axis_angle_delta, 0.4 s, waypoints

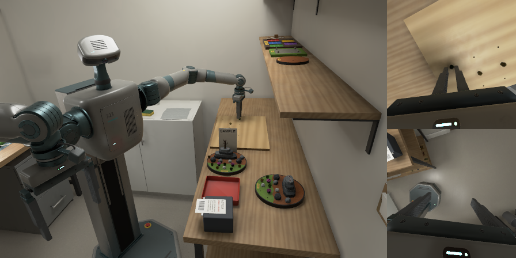R 433 -442 322, 0 0 -100, 0 -100 0, 128. L 282 883 42, 0 0 -100, 13 -99 0, 21. Base. Camera 975 -660 780, -52 73 -44, 83 55 -6

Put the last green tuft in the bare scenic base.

right position: 0.0 0.0 0.0; rotation: 0.87 -0.47 0.17 0.1
left position: 0.4 0.1 -1.2; rotation: 0.56 0.32 -0.77 0.3
base: 0.0 0.0 0.0
